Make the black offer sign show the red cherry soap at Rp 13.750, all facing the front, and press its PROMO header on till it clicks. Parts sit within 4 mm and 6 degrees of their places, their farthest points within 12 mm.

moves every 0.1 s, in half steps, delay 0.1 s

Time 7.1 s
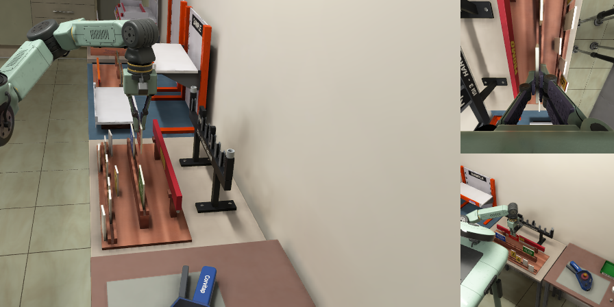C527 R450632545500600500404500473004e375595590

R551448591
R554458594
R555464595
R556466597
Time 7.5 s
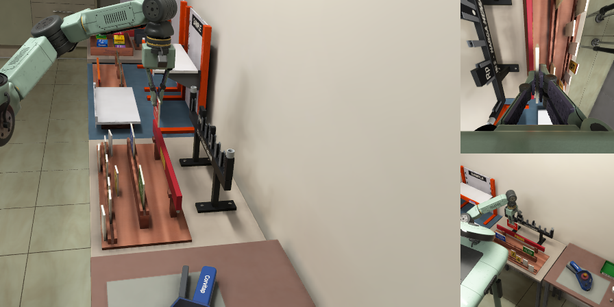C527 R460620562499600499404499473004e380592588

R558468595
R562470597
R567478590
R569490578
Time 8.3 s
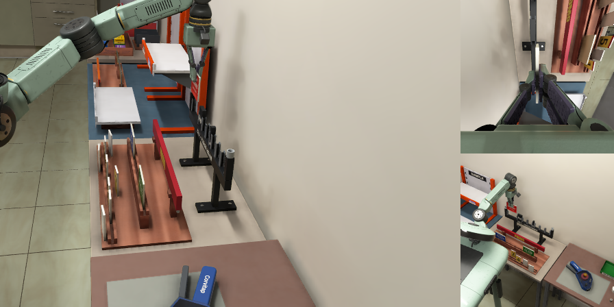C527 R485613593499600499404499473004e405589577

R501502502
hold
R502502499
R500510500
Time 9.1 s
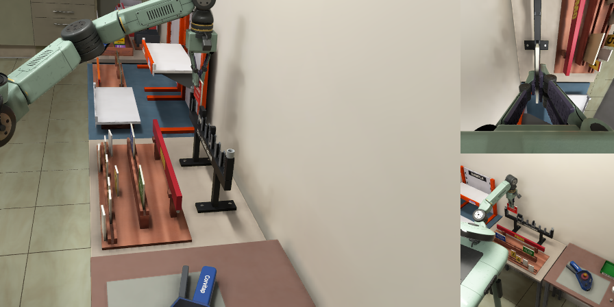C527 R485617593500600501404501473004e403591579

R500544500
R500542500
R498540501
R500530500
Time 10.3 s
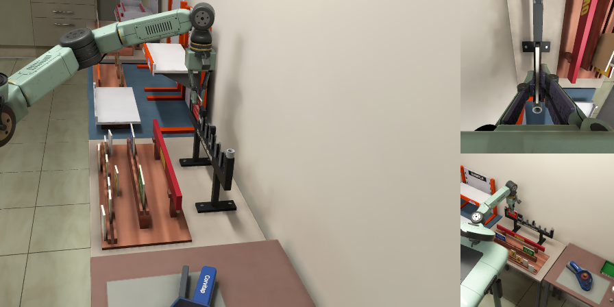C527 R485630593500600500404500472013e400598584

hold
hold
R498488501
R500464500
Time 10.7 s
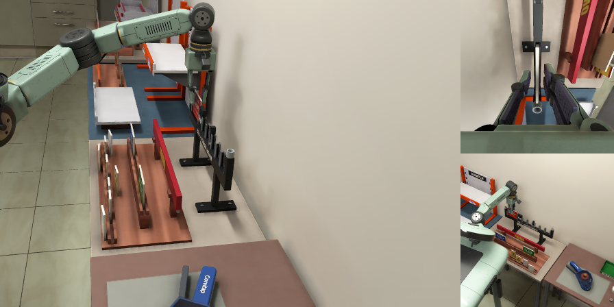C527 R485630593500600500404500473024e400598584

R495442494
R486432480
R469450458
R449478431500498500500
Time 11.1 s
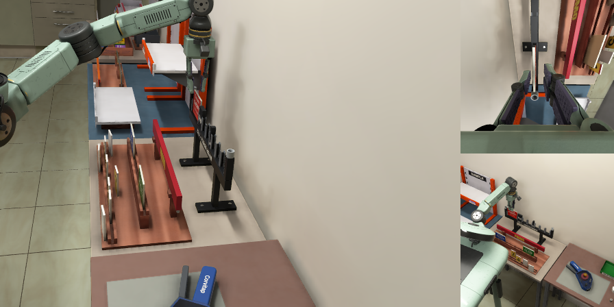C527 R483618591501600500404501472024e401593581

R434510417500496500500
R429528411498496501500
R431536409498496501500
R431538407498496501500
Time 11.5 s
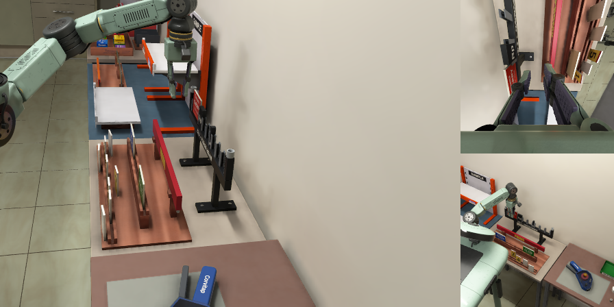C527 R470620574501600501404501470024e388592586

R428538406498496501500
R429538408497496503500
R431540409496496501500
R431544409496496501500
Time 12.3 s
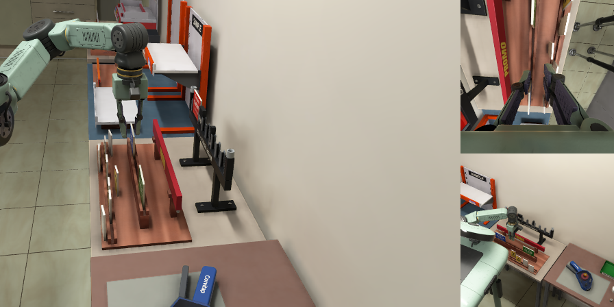C527 R442638538500600501406501465024e372596591

R465584453
R482572476
R494548492
R499522498
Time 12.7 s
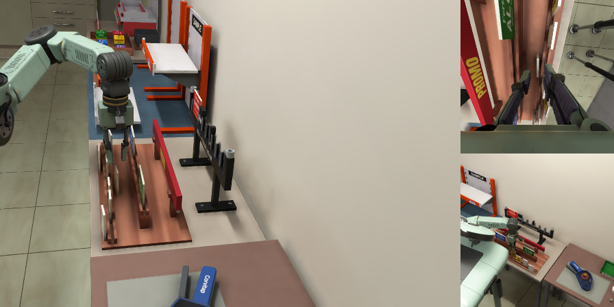C527 R437654530500600501406500465024e372600592

R500506500
hold
hold
R500512500
R500526500
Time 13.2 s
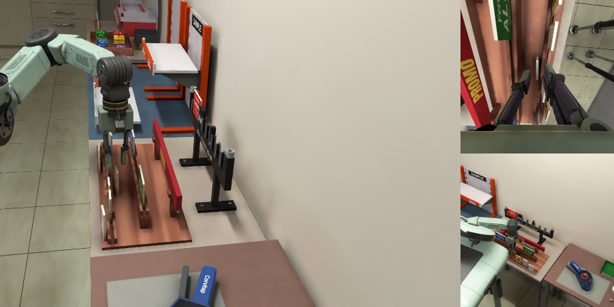C527 R437655530500600500406500465024e372602593

R502538499
R502540499
R500532500
R500522500500500500476
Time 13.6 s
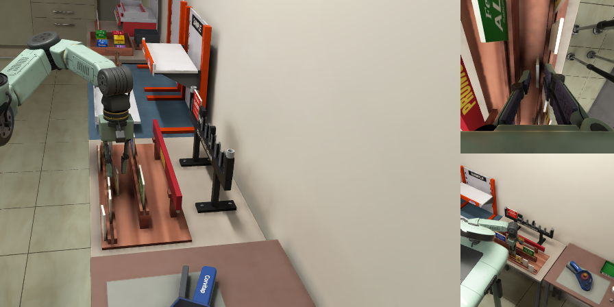C527 R437663530500600500406500465024e373605593

R500512500
R500506500
hold
hold
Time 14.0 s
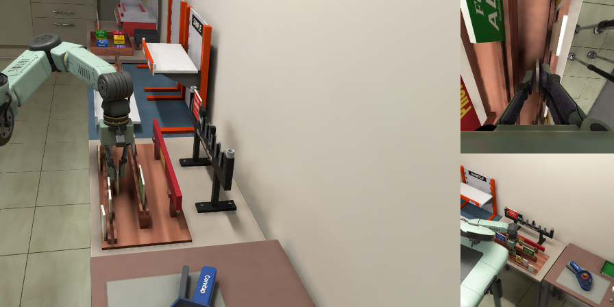C527 R437665530500600500407500465009e373606594

hold
hold
hold
R500482500
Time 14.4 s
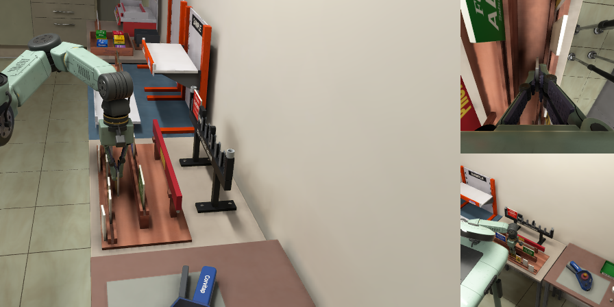C527 R437665530500600500406500465004e373606594

R500460500
R500430500
R500410500
R502394499
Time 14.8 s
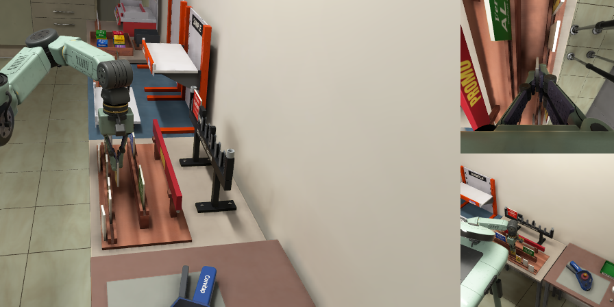C527 R437655530500600500406500465004e372603593

R508390501500502500500
R524390500
R544396502500504500500
R568412503
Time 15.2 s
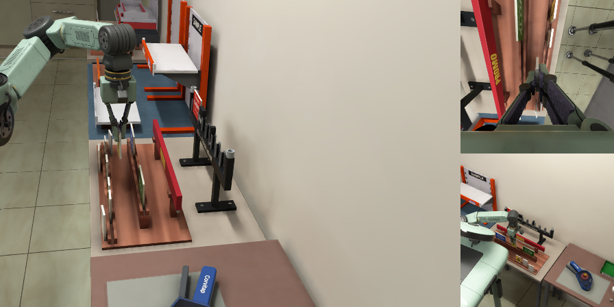C527 R440633530500600500406500466004e373593590

R588428504500504500500
R599448505501504502500
R607458506502504499500
R610466506502504499500
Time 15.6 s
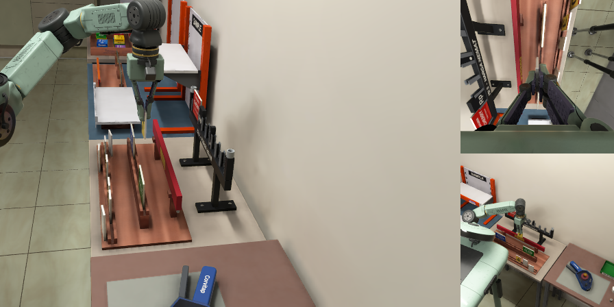C527 R458619531499600500405499468004e387586584

R610470506500504497500
R613474506502504499500
R616476509502504499500
R617484511
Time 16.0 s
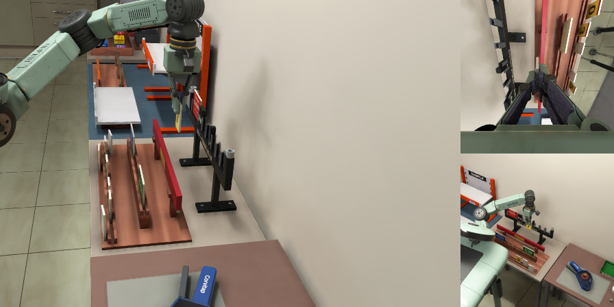C527 R480613532499600500404499471004e404583575

R608494513502502496500
R587508513
R559516513
R532514510
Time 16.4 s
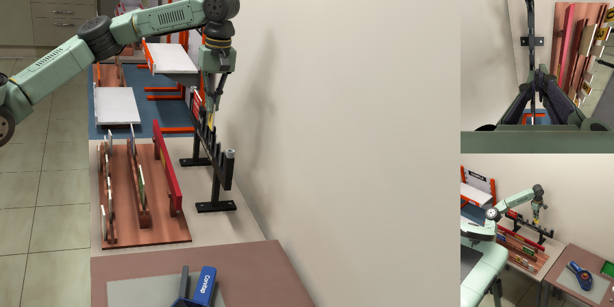C527 R499612534499600500404499473004e420583563

hold
hold
hold
R500512500
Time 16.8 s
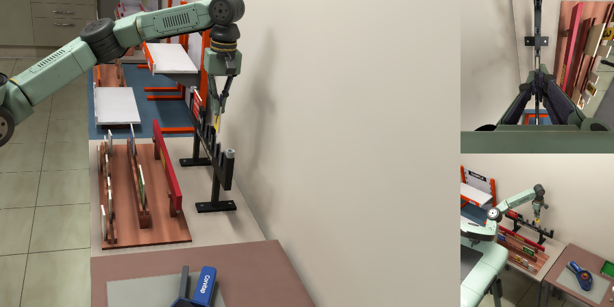C527 R502613535500600500404500472004e422585561

R500522500
R500530500
R500532500
R500540500
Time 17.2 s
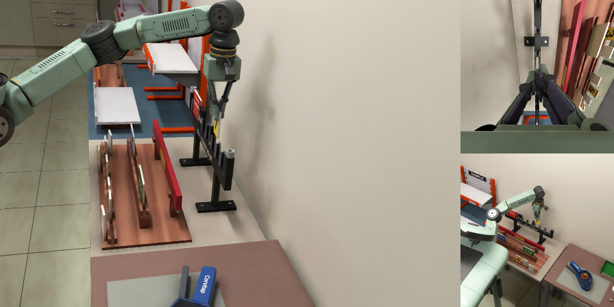C527 R502618535500600500404500473004e421586563

R500544500
R500546500
R500542500
R500530500
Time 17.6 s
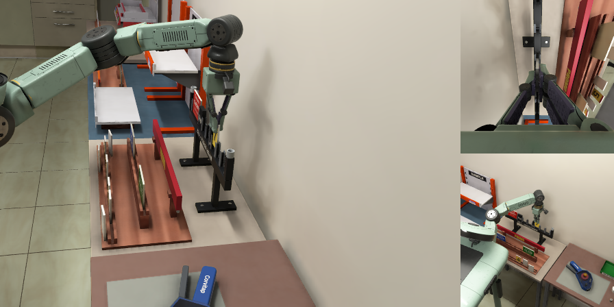C527 R502627535500600500404500473004e421590566

R500518500
R500508500
hold
hold
R501502502500500500518
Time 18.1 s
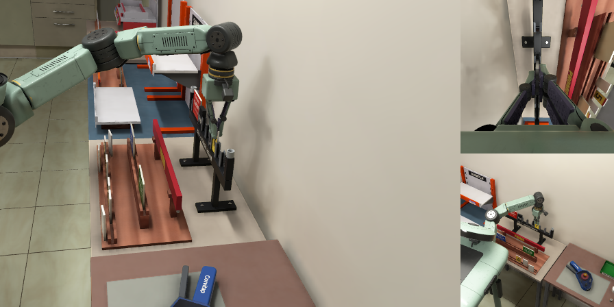C527 R502630535500600500404500472004e421592567

hold
hold
hold
hold
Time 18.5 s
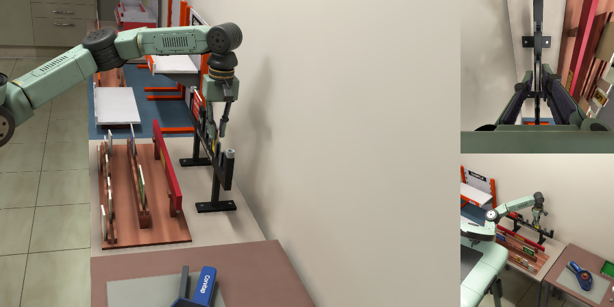C527 R502630535500600500404500472020e421592567

hold
R500488500
R499468498
R495446494
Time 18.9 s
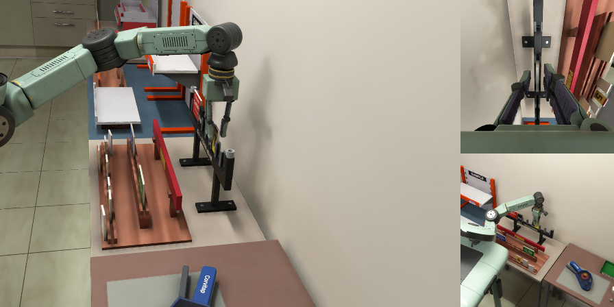C527 R502629535500600500404500472024e421592567

R487436488
R469446473
R447472453500498500500
R428498438
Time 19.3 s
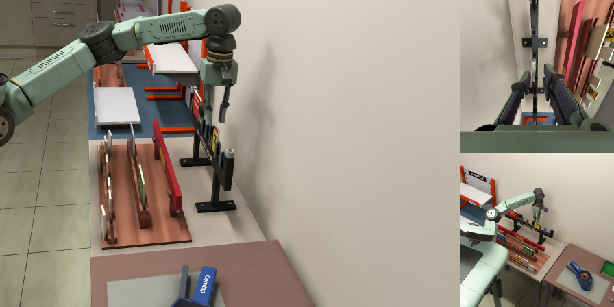C527 R499618532501600500404501472024e420586565

R422518433500496500500
R419528430
R419534430500496503500
R419534430500496503500e476492512
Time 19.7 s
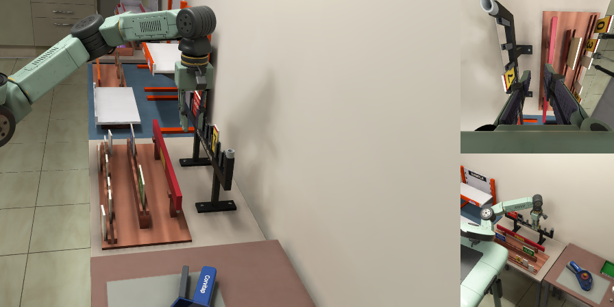C527 R484620519501600501404502470024e413584569

R420534431497496503500e483496511
R418534428497496503500e500520513
R421534428498496501500e511526509
R421538428498496501500
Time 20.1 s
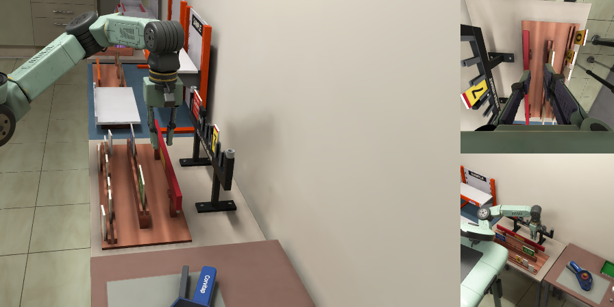C527 R467627505501600501405501468024e410584572

R421540428
R424546433498496501500e527526495
R427554436e538536492
R438566443497498503500
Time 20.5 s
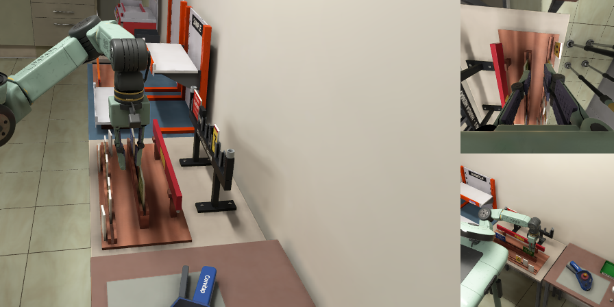C527 R450636489501600501406501465024e415589571

R446578452498498501500
R464578467498498501500
R483564486
R495542497
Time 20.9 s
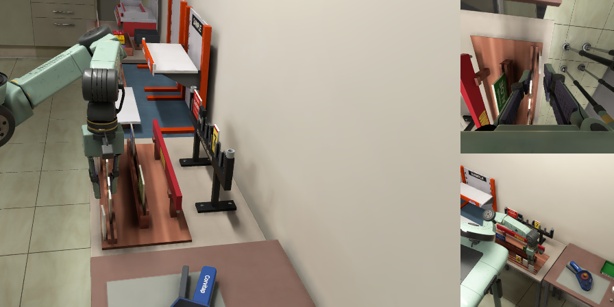C527 R440651481500600501407501464024e419592568

R500518500
R500504500
hold
hold
R500512500
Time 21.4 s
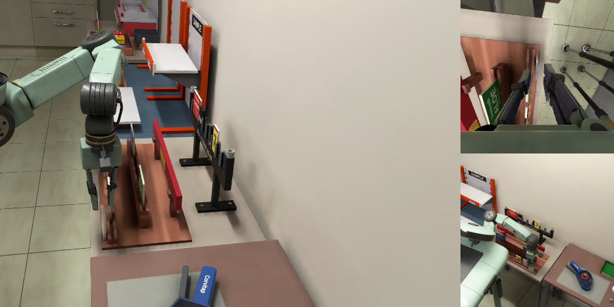C527 R440655481500600500407500464024e420594569

R500526500
R500538500
R500540500
R500534500
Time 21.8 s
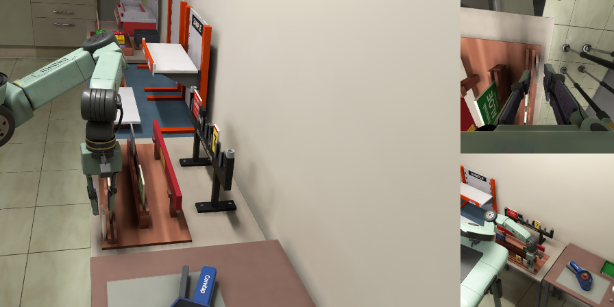C527 R440660481500600500407500464024e420595569

R500524500500500500476
R500512500
hold
R500500500
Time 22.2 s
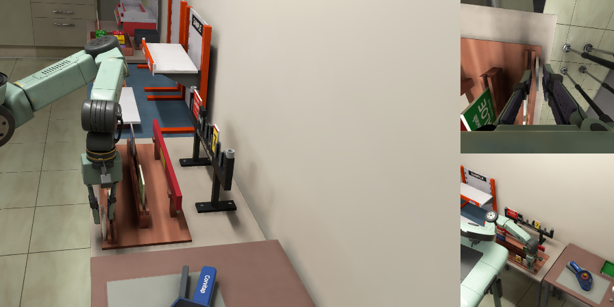C527 R440665481500600500407500464016e422597569

hold
hold
R500480500
R500458500
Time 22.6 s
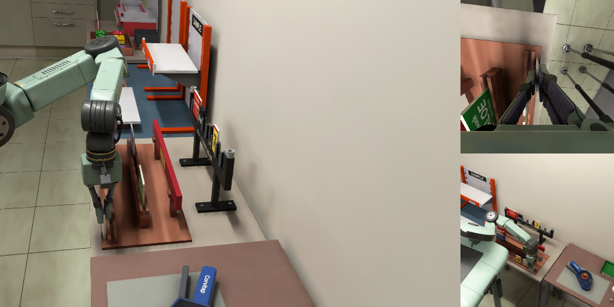C527 R440665481500600500407500464004e422597569

R500428500
R500408500500498500500e487472498
R503394500500488500500e499488496
R505392503500474500500e498482491
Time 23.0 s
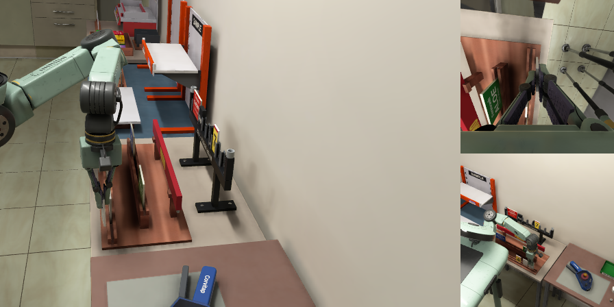C527 R440652481500600500407500463004e419592569

R514410507501450502500
R521426509501430502500e484460493
R529442512501418502500e488472495
R536452517500416500500e496488495
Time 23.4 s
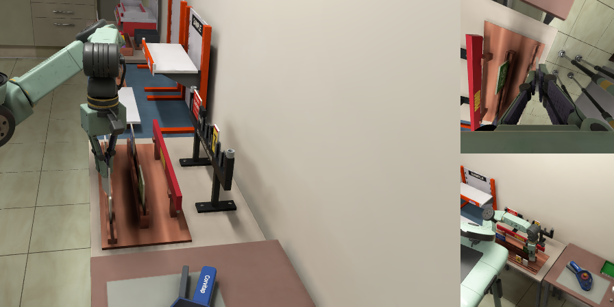C527 R442633482500600500423500436004e417586567

R542458519500416500500e495488497
R547462521500416500500e490480495
R549470521500418500500e498488494
R552476524500418500500e498488494
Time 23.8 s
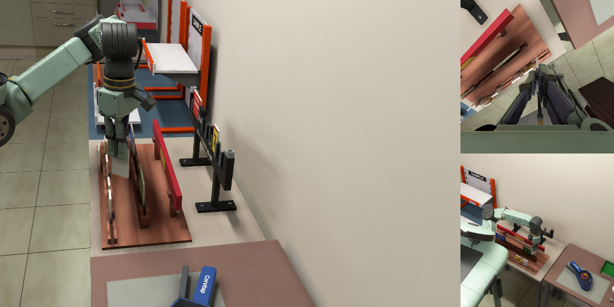C527 R450624485500600500472500404004e416583566

R553482526500418500500e506500495
R556484526502416499500e503494492
R555484524502416499500e505494490
R555486524502418499500e509498489
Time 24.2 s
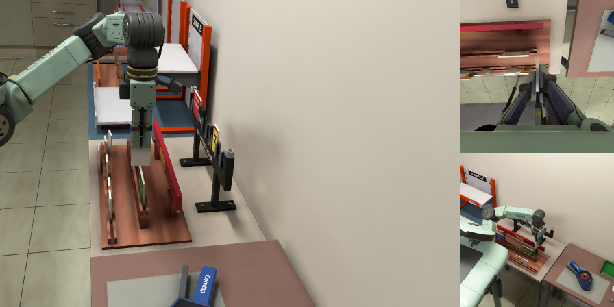C527 R463619491499600500537500407004e416582564

R555486524500418500500e507492489
R558486524500416500500e510494487
R555484524502420499500e512498487
R555486524502420499500e510492484
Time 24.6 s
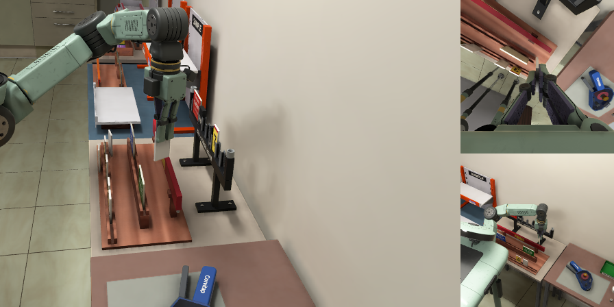C527 R473616496499600499579500438004e418581562

R556486526502418499500e510490481
R556484526500416500500e517500480
R562486526499420498500e520500477
R571486531502426499500e522494471
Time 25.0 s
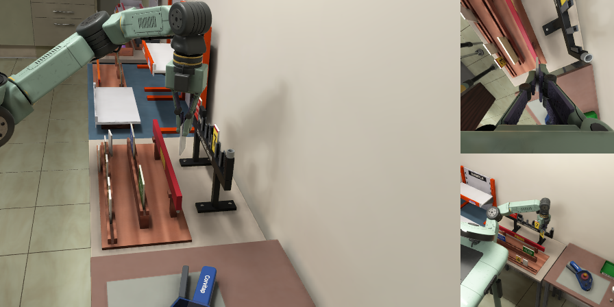C527 R484613501499600500600501491004e421580559

R585490535502454499500e532496460
R595496537502480499500e541508452
R585508532
R559516520
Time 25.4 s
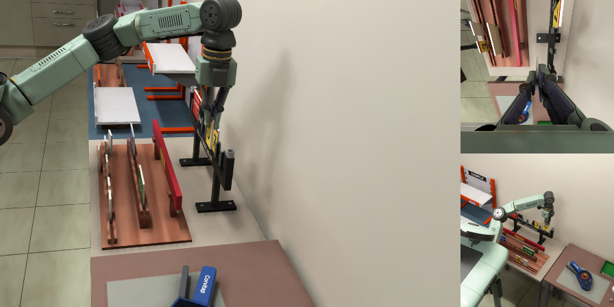C527 R503611509499600499596501528004e430581548

R529514509
hold
hold
hold
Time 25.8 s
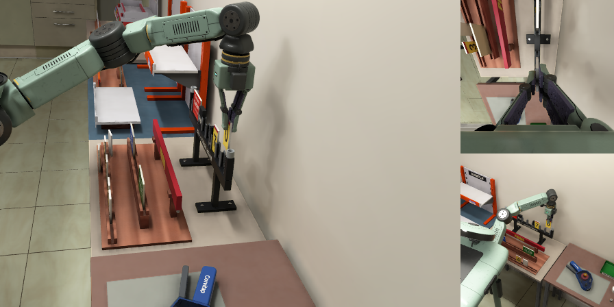C527 R509613510500600500596500527004e432583546

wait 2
R502498499
hold
R500500497
hold
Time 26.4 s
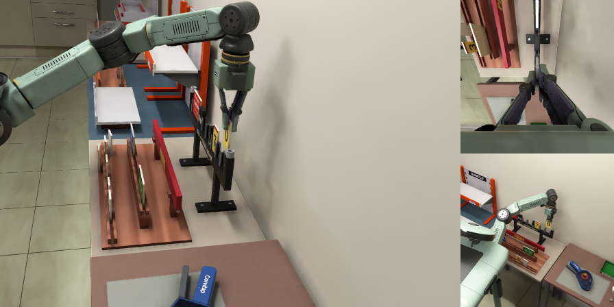C527 R509613510500600500596500527004e432582546

hold
hold
R498510501499500498500
R497520500
R499528498
